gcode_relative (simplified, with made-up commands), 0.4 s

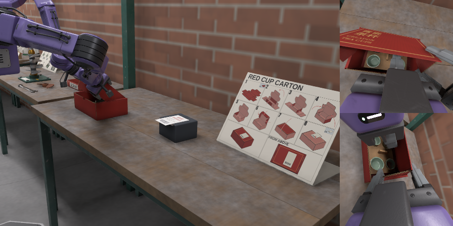R 507 -49 141, 58 63 -52, 68 -2 73, 74. L 504 33 145, 73 -1 -68, -1 -100 0, 0. Base. Camera -185 -1387 509, 60 74 -31, 78 -63 2

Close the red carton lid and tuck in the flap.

T1 G91 G1 X0.0 Y0.0 Z0.0 A0.0 B0.0 C0.0 S64.0
T2 G91 G1 X-29.7 Y0.6 Z9.7 A0.1 B4.5 C0.1 S0.0
